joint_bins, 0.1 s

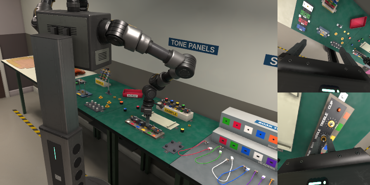R joints 49 57 -107 116 -47 -40 -156, 262 -352 50, 0 0 -100, -93 -37 0, 18. L joints 132 35 -133 83 -78 35 130, 564 386 521, 0 0 -100, 0 -100 0, 110. Torso joints 930. Base. Camera -901 -885 778, 82 43 -38, 47 -88 3

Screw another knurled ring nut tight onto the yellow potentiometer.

127 128 128 126 129 128 127 0 128 128 128 128 128 128 128 255 128 128 128 128
